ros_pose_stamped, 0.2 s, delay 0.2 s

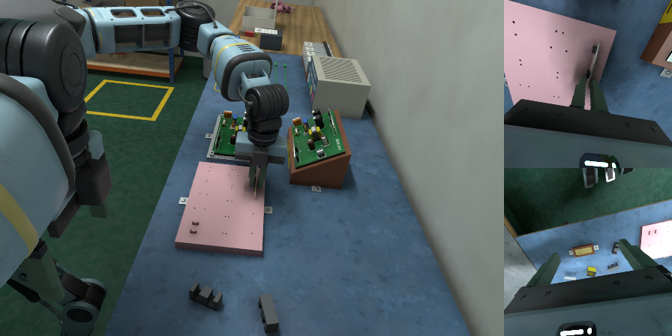R 317 -181 221, 0 0 -100, 0 100 0, 110. L 525 223 22, 0 0 -100, 100 -1 0, 11. Base. Camera 499 -446 545, 2 81 -59, 99 5 9
right_pose: {position: {x: 0.3174, y: -0.1809, z: 0.2209}, orientation: {x: 0.000, y: 1.000, z: 0.000, w: 0.000}}
right_gripper: {position: 0.1100}
left_pose: {position: {x: 0.5254, y: 0.2227, z: 0.0223}, orientation: {x: 0.710, y: 0.704, z: -0.001, w: 0.001}}
left_gripper: {position: 0.0106}
base: {forward: 0.0000, left: 0.0000, turn_left: 0.000}

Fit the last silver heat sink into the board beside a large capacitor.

left_pose: {position: {x: 0.5254, y: 0.2227, z: 0.0189}, orientation: {x: 0.710, y: 0.704, z: 0.002, w: -0.002}}
left_gripper: {position: 0.0000}
base: {forward: -0.0001, left: 0.0002, turn_left: 0.000}
